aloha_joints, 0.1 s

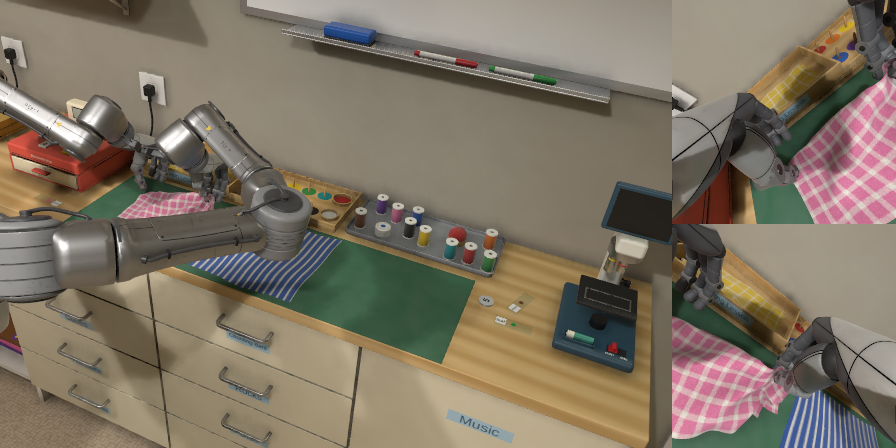R joints 67 52 -56 102 -132 77 -119, 670 -136 65, 7 0 -100, 100 3 7, 0, tips 18 48 132, 26 60 137, 6 57 135, -11 51 132. L joints 89 43 -95 109 49 -65 93, 680 34 53, 0 0 -100, -99 11 0, 37, tips 14 -24 134, 25 -76 135, 6 -77 135, -12 -78 131. Torso joints 607. Base. Camera -371 -855 851, 77 29 -56, 40 -92 7
[1.547, 0.756, -1.660, 1.907, 0.847, -1.130, 1.630, 0.36, 0.014, -0.024, 0.134, 0.025, -0.076, 0.135, 0.006, -0.077, 0.135, -0.012, -0.078, 0.131, 1.165, 0.904, -0.970, 1.779, -2.307, 1.346, -2.082, 0.00, 0.018, 0.048, 0.132, 0.026, 0.060, 0.137, 0.006, 0.057, 0.135, -0.011, 0.051, 0.132, 0.607, 0.000, 0.000, 0.000]

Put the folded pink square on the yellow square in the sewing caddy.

[1.538, 0.743, -1.659, 1.898, 0.851, -1.153, 1.661, 0.33, 0.014, -0.028, 0.133, 0.025, -0.074, 0.135, 0.006, -0.076, 0.135, -0.012, -0.076, 0.131, 1.165, 0.904, -0.970, 1.779, -2.308, 1.346, -2.082, 0.00, 0.021, 0.076, 0.118, 0.021, 0.037, 0.126, 0.006, 0.048, 0.130, -0.011, 0.052, 0.132, 0.607, 0.000, 0.000, 0.000]
